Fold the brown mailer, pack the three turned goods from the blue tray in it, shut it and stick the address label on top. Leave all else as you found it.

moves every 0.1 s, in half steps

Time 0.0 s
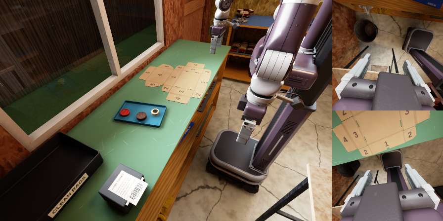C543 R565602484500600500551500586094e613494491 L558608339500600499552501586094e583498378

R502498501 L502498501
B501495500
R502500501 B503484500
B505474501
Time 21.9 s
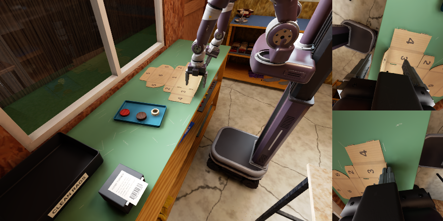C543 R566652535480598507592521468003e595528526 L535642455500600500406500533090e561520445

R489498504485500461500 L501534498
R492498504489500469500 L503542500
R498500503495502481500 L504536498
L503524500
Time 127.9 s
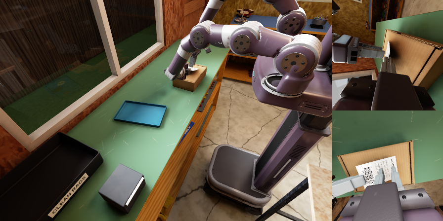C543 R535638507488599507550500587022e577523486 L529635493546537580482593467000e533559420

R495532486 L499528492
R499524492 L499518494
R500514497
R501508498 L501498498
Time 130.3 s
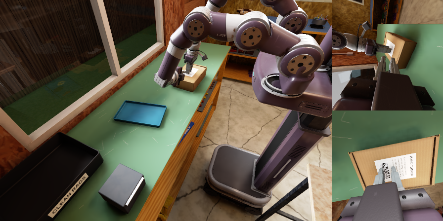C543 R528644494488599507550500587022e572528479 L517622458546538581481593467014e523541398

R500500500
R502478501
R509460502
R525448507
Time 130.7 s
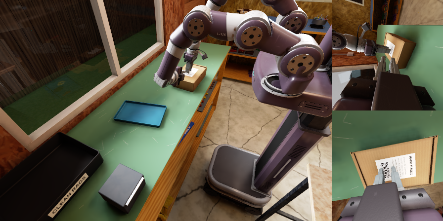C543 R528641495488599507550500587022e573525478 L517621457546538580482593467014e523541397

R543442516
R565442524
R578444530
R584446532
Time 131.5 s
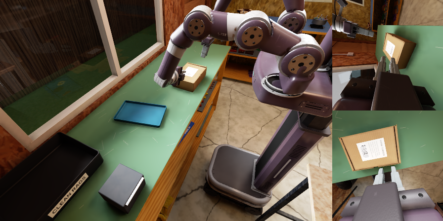C543 R554620505487599507550501587022e594504482 L517621457546538580481593467014e523541397

hold
hold
R501498498
hold
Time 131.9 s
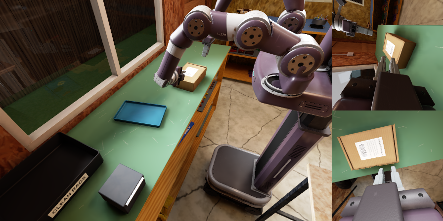C543 R555619505488599507550500587022e594503482 L517621457546538580481593467014e523541397

hold
hold
R501498498 L502498497
hold
hold
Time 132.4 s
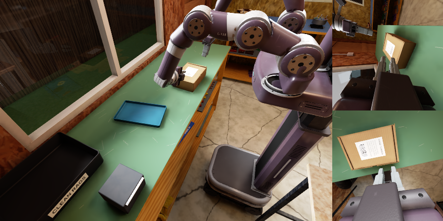C543 R555619505488599507550500587022e594503482 L517621457546538580481593467014e523541397

hold
hold
R503498500
hold
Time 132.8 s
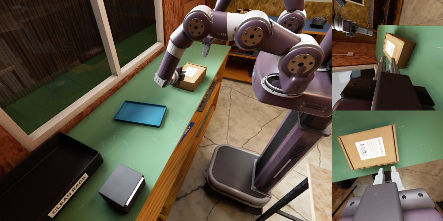C543 R555619505488599507550500587022e594503482 L517621457546538580481593467014e523541397

hold
hold
hold
hold
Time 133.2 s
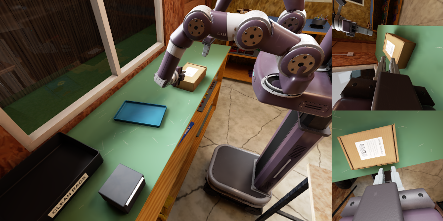C543 R555619505488599507550500587022e594503482 L517621457546538580481593467014e523541397

done
